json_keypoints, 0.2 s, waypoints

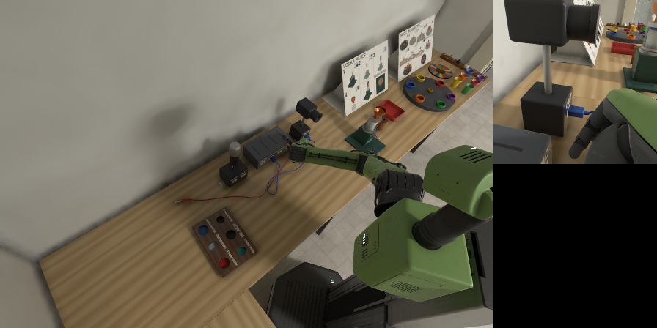R 372 -547 80, 36 -35 -86, -63 -77 5, 7, tips 12 32 123, 16 63 125, 6 45 63, -10 43 57. Base. Camera 420 342 1130, 11 -56 -82, -96 -28 6
{"arm": {"points": [328.1, -504.4, 183.5, 380.3, -536.2, 79.3, 363.3, -557.1, 80.6], "thumb": [11.9, 31.9, 123.0], "index": [15.6, 62.8, 124.7], "middle": [6.2, 44.8, 63.3], "ring": [-10.2, 42.7, 56.5]}, "base": [0.0, 0.0, 0.000]}

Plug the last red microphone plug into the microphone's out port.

{"arm": {"points": [298.9, -465.5, 210.5, 364.9, -495.1, 113.2, 345.5, -522.3, 114.2], "thumb": [13.7, 26.9, 124.0], "index": [14.6, 66.8, 125.7], "middle": [6.2, 43.8, 67.3], "ring": [-10.3, 42.0, 61.1]}, "base": [-0.2, 0.0, -0.001]}
